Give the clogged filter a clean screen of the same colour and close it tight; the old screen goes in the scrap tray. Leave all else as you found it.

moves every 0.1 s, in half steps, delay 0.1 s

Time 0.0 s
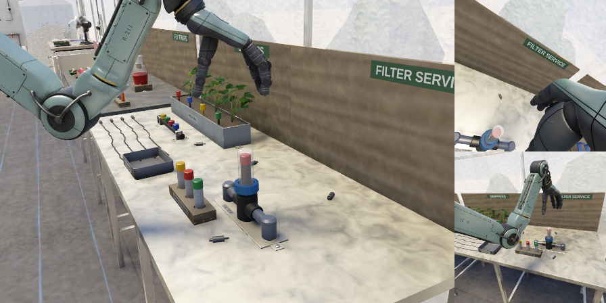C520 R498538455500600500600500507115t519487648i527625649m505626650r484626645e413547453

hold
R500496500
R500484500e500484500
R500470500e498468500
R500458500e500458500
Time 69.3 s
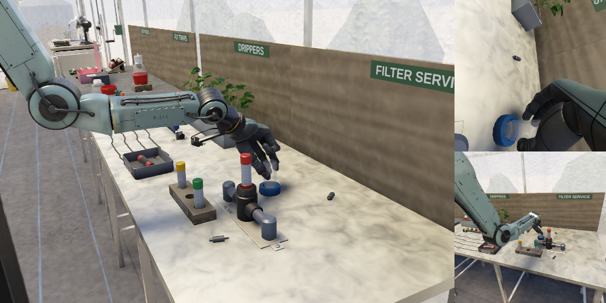C520 R521604499549585481536500593030t519531649i531580651m508581650r486549579e404542458

Rt501508497i499496498m500497498r500500498
Rt502515496i499492498m500493498r500500496
Rt502517496i499492498m499493498
R500498500t502517496i498491498m499492498r500500497
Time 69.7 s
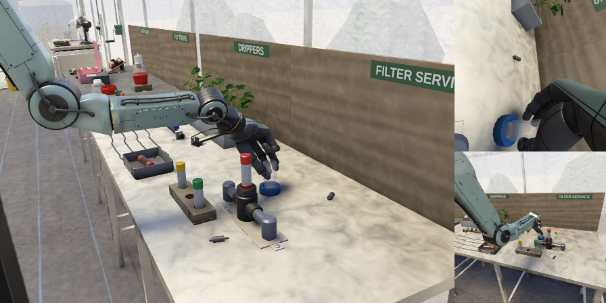C520 R521604499549585481536500593029t519532648i531579650m508580650r487549576e404542458

R500488500i498490497r500500497
R500474500r500500497
R500460500r500501497
R500448500t502517496i499491498r500501497
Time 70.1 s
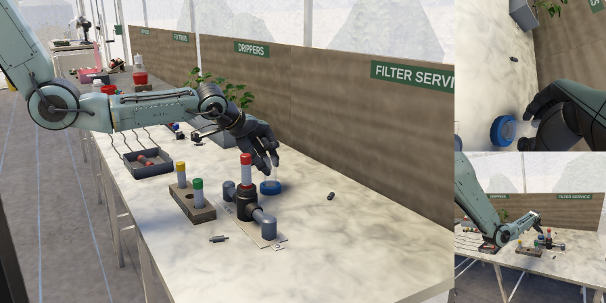C520 R521599499549585481536500593028t519532648i531579650m508579650r487549572e403543458

R500426500
R500408500r500501497
R502398500
R500396498
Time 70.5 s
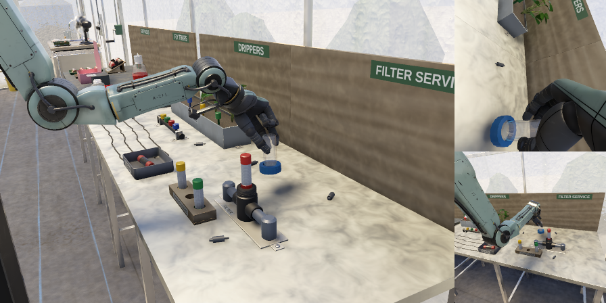C520 R521577499549585481536500593028t520532648i531579650m508580650r486550568e404542458

R497396490500500500500t501517496r500501499
R490404479
R480422457
R471442436
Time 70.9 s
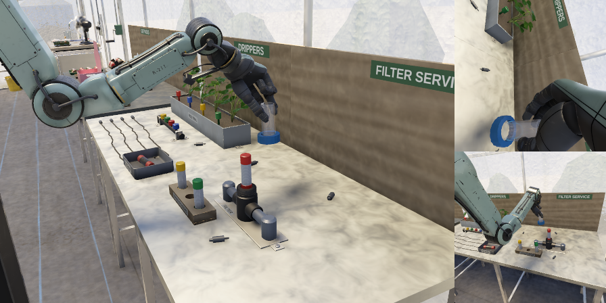C520 R519560494550585481536500593028t519532648i531579650m508580650r486551568e406542457

R463466423
R459486415
R459498413
R461502415
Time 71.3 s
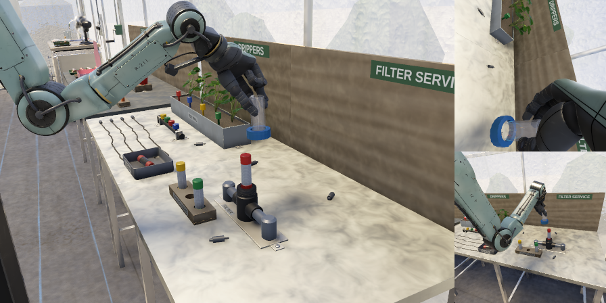C520 R509555474550585482536499593028t519532648i531579650m508580650r486551567e399544451

R466504427
R471506442
R483514463
R493522485
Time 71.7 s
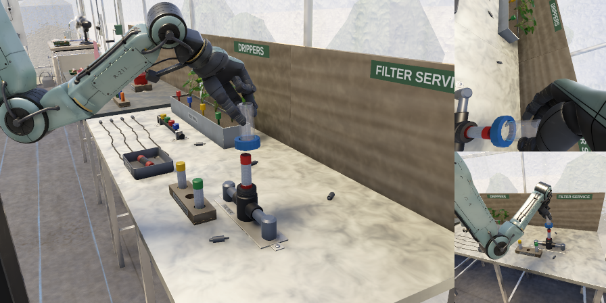C520 R504557463550585481536499593028t519532648i531579650m508580650r486551567e393546447

R498516496
hold
hold
R500508500500500504500
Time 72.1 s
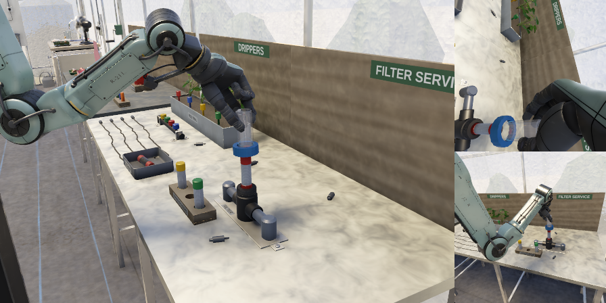C520 R504559463549585481536500593028t519532648i531579650m508580650r486551567e392546447

R502516498503500508500
R502520500
R500522500
R500528500
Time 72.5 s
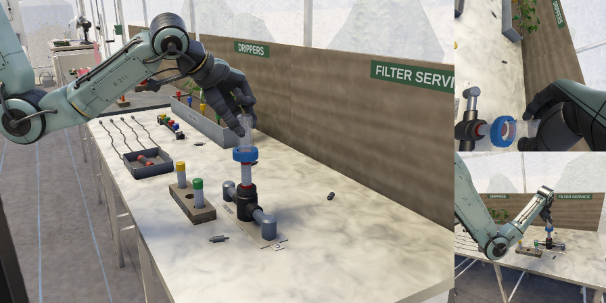C520 R504564463546587482536500593028t519532648i531579650m508580650r486551567e392546447

R500536500
R498550500
R498558500
R500550500
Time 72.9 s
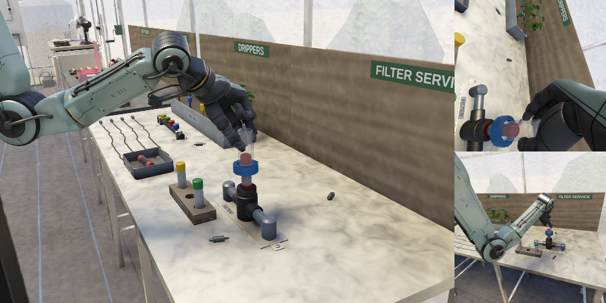C520 R504574463546587482536500593028t519532648i531579650m508580650r486551567e389547447

R500538500
R498528500
R498520500
R500516500
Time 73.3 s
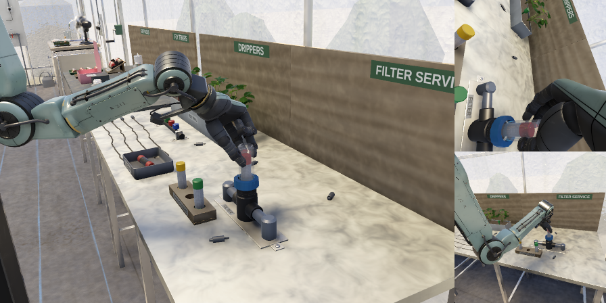C520 R504581463546587482536500593028t519532648i531579650m507580650r486551567e387547447

R500514500
hold
hold
hold
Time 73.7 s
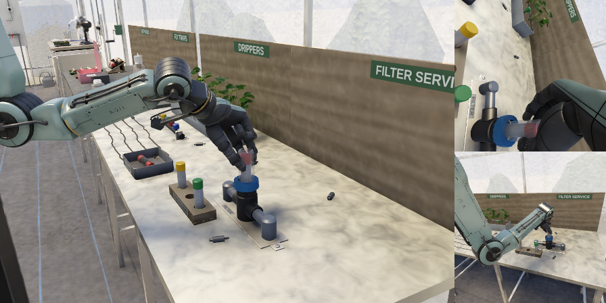C520 R504582463546587482536500593028t519532648i531579650m507580650r486551567e386547447

Rt501513497i499493498m500494497
Rt500504499i500498499m500498499
R500498500t500499500i500501500m500501500
hold
Ri500501500m500501500
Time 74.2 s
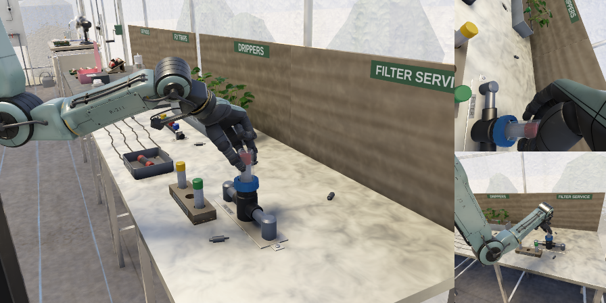C520 R504582463546587482536500593032t519530649i531580650m507581650r486551567e386547447

R502500500500498502500t500499500i500501500m500501500
R502500498501488510500t500497500i500503500m500503500
R504500496502476520500t500493500i500508500m500506500r500499503
R508502495502464530500t500491500i500510500m500509500r500497507
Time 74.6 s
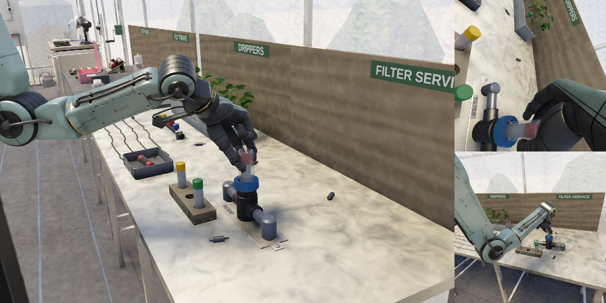C520 R504582463541590487527502596039t519527649i531584650m508585650r486551568e393546446

R510504497503458538500t500490500i499510500m500510500r500497508
R510504495503456538500t500491500i499509500m501509500r500499507
R508504497503456534500r500500505
R504506498500456528500i500503500
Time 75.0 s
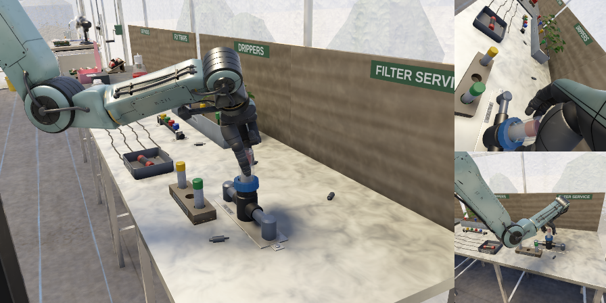C520 R505584462519598499494503600062t519516649i530596650m508596650r487548578e416537443

R504508498498456522500r500500502
R504510500497454518500
R502514502497452514500
R502516502497452510500
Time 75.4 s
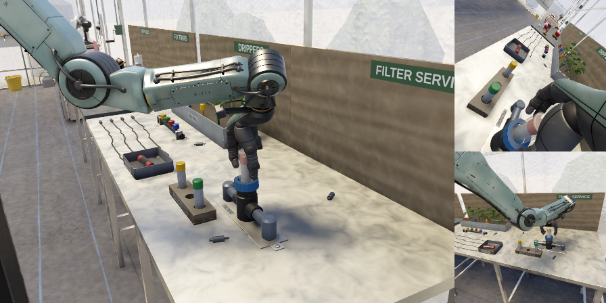C520 R505587462504600501454501589063t519515649i530597650m508597650r486548580e434525443

R502518500497454506500
R500522500496458504500
R500524500498466504500
R500524502498476502500
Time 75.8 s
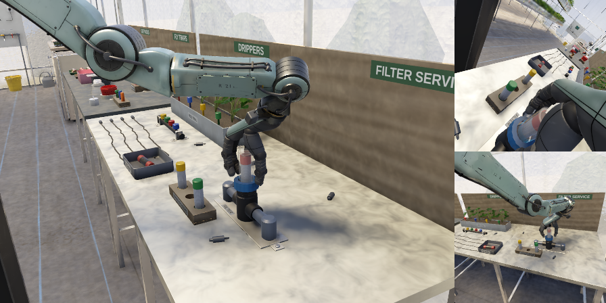C520 R505592462500600500430500572063t519515649i530597650m508597650r486548580e447513446

R500518500500486500500
R498510498500494500500
hold
hold
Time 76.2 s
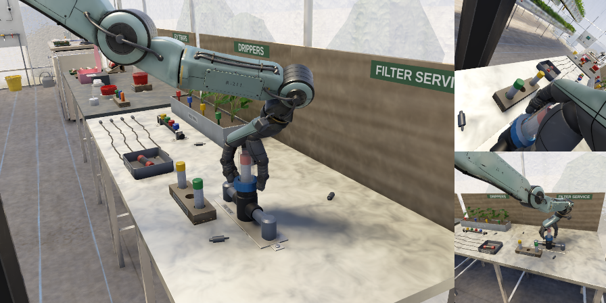C520 R505594462500600500427500568063t519515649i530597650m508597650r486548580e450509447

Rt501501500m500499500
Rt500504500i500496500m500496500
Rt500505500i500495500m500495500
Rt500505500i500495500m500495500
Rt500504500i500495500m500494500
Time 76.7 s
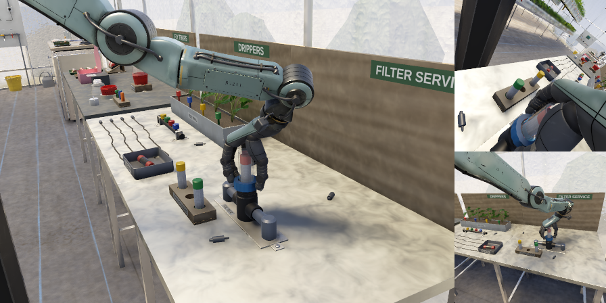C520 R505594462500600500427500569055t519519649i530592650m508593650r486548580e450509447

Rt500501500i500499500m500499500
Rt501516498i500493499m499492498r500500498
Rt503531493i499486497m499486495r500500496
Rt503539490i498481496m499481494
R500498500500512500500r500500496
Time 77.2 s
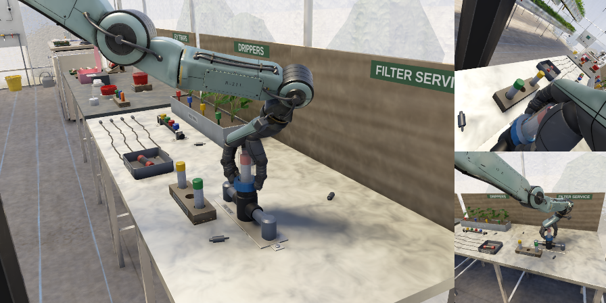C520 R505594462500600500427500569050t520521648i531591650m508591650r487548576e450509447

R500498502500530500500t503538490i498480496m500480494r500500497
R500500500500548500500t503535490i498481496m500481494r500500497
R502500500500560500500t502532492i498483497m500483495r500501497
R502500500502568500500t502528494i499486498m499485496r500501497
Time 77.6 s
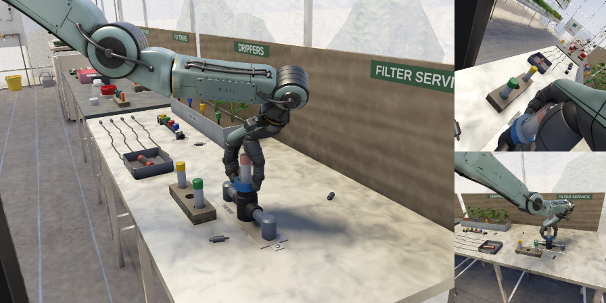C520 R505594462500600499449500586050t519521649i531590650m508591650r487549573e440520444

R502500500502574498500t502525495i499487498m499487497r500501497
R502500500500576498500t501522496i499488498m499488497r500501497
R500500500500578500500t500520496i498489498
R500500500502582500500t500518496i498490498m500489497r500501498
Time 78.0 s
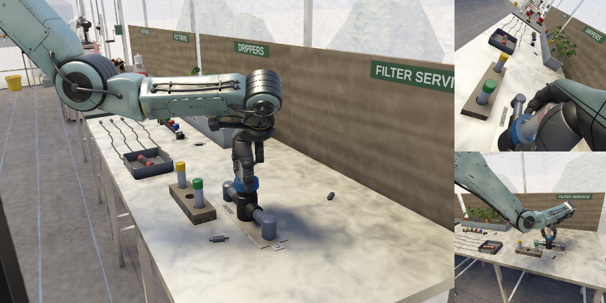C520 R505594462499600499510501599051t520521649i531590650m508591650r486550568e422534442

R502500500500582498500r500502499
R502500498500580498500t501522496i499489498m500488497
R500500498500576498500t501528494i499486497m499486496
R500500498500572500500t502531493i498484497m499484496
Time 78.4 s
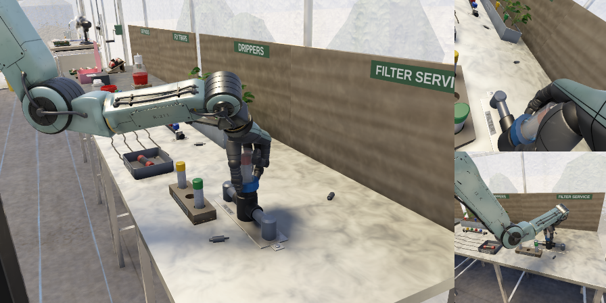C520 R505594462500600500566500575051t520521648i531590650m508591650r486552567e404543445

R502500500500568500500
R502500498500562498500i498485497
R500500498500560498500t501530493m500485496
R500500498500558500500t501528494i498486498m500486496
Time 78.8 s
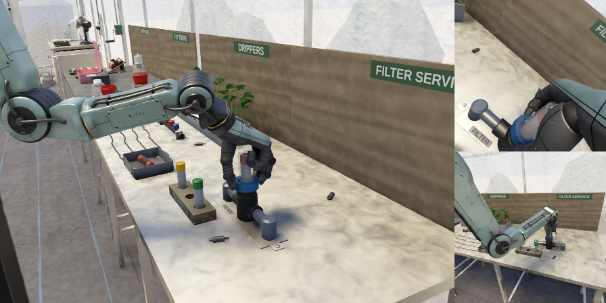C520 R505594463500600500592500540050t520521649i531590650m508590650r486552567e393546448

R500500498500556500500
R500500498500556500500t500525495i498488498m500487497
R500500498498556500500t500524496i499489498m500488497
R500500498498556500500t500523496m500489497
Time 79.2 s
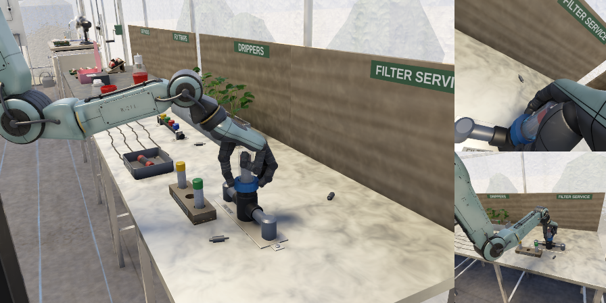C520 R505594462500600501600500498051t520520649i531590650m509591650r486552567e390547451

R500500498500558500500t500522496i499490498m499489497
R500500498500560500500t500522496i498490498
R500500498498562500500
R500500498498566500500
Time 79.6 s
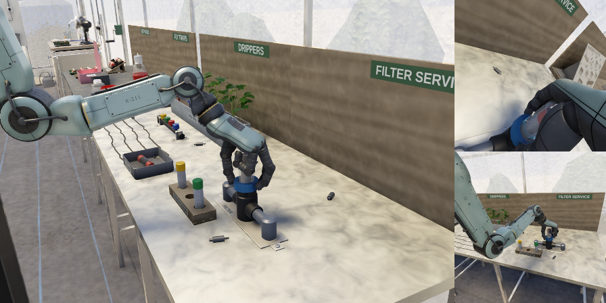C520 R505594462500600500589500454051t520520649i531590650m508590650r486552567e393546454

R500500498500568500500
R500502498500572500500t501523496
R500502498500578502500
R500500498500580502500
